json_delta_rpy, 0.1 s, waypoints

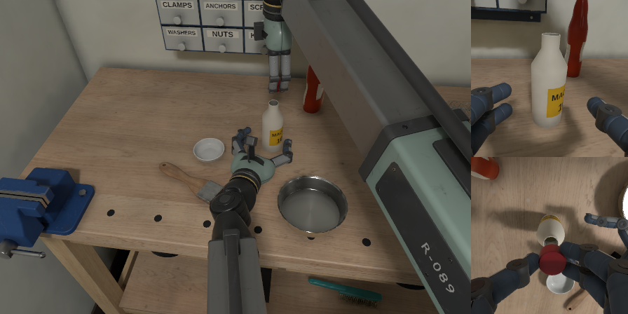R 642 -502 195, 0 0 -100, -76 65 0, 19, tips 0 -17 145, 12 18 146, -12 19 146. L 612 -443 79, 44 -88 -19, -90 -44 0, 78, tips 0 48 146, 12 -47 147, -12 -47 147. Camera 237 -2 643, 50 -46 -73, -71 -71 -4

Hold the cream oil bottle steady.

{"right": {"position": {"x": 0.1, "y": 0.0, "z": 0.0}, "grip": 0.04, "thumb": {"thumb_x": 0.0, "thumb_y": 15.0, "thumb_z": -6.0}, "index": {"index_x": 0.0, "index_y": -12.7, "index_z": -4.7}, "middle": {"middle_x": 0.0, "middle_y": -12.9, "middle_z": -4.9}}, "left": {"position": {"x": -0.4, "y": -0.4, "z": -0.2}, "thumb": {"thumb_x": 0.0, "thumb_y": 0.2, "thumb_z": -0.8}, "index": {"index_x": 0.0, "index_y": -0.5, "index_z": -0.3}, "middle": {"middle_x": 0.0, "middle_y": -0.5, "middle_z": -0.3}}}
